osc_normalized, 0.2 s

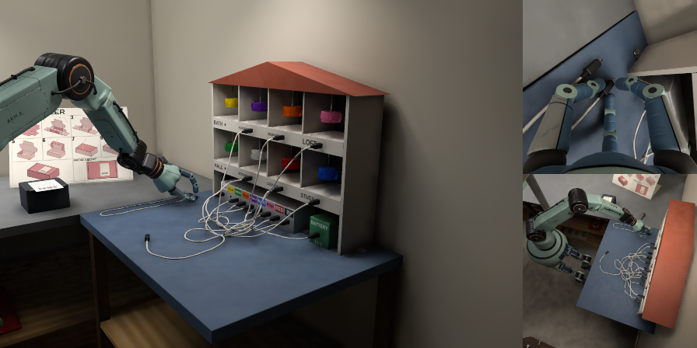R 663 324 19, 77 1 -64, 33 -86 38, 19, tips 0 -16 146, 16 9 146, -15 9 147. Base. Camera -17 -975 454, 58 78 -24, 80 -59 1

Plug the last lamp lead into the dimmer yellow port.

[0.000, 0.000, 0.000, 0.000, 0.000, 0.000, 0.88, 0.000, 0.160, -0.133, 0.000, 0.000, 0.000, 0.088, -0.050, -0.092, 0.000, 0.000, 0.000]
